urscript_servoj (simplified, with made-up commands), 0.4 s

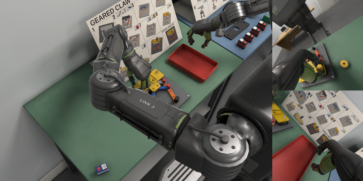R joints 91 77 -114 125 46 -43 52, 420 -284 76, -1 0 -100, 96 26 0, 36, tips 15 21 124, 23 72 126, 7 72 125, -10 40 66, -21 39 60. L joints 83 12 -103 61 122 -94 -123, 445 57 66, 0 0 -100, 98 18 0, 19, tips 15 -27 124, 24 -61 125, 7 -60 125, -10 -43 56, -22 -42 51. Torso joints 383. Base. Camera 16 492 915, 40 -40 -82, -70 -71 0
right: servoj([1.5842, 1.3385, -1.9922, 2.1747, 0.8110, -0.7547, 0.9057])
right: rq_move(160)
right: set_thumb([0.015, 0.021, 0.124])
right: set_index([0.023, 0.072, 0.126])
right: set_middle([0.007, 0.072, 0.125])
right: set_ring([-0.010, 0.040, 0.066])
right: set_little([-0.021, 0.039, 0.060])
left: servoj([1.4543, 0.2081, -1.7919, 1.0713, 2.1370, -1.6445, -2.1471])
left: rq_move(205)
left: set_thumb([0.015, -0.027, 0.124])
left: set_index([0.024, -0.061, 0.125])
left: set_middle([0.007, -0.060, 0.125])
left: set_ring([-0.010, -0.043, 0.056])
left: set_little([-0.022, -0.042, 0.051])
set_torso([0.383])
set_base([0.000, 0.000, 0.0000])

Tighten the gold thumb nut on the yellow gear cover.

right: servoj([1.5897, 1.3393, -1.9894, 2.1786, 0.8182, -0.7613, 0.9022])
right: rq_move(159)
left: servoj([1.5053, 0.0633, -1.9010, 1.0295, 2.0173, -1.8149, -2.5970])
left: rq_move(246)
left: set_thumb([0.017, -0.046, 0.118])
left: set_index([0.022, -0.051, 0.122])
left: set_middle([0.006, -0.055, 0.123])
left: set_little([-0.021, -0.041, 0.051])
set_torso([0.381])
set_base([0.000, 0.000, -0.0002])
